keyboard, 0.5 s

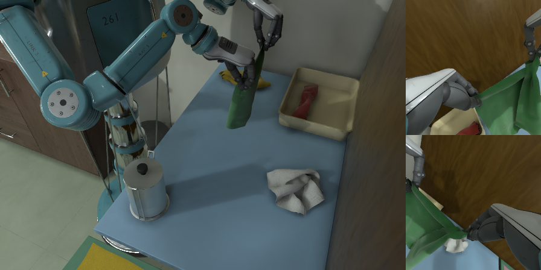R 95 440 637, 22 96 15, 94 -17 -31, 0, tips 13 46 124, 22 50 126, 4 48 126. L 178 439 820, 1 95 -31, -86 17 49, 0, tips 16 -40 125, 22 -51 126, 6 -47 124. Base. Camera 1582, 0 70 72, 100 0 0

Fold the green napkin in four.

-
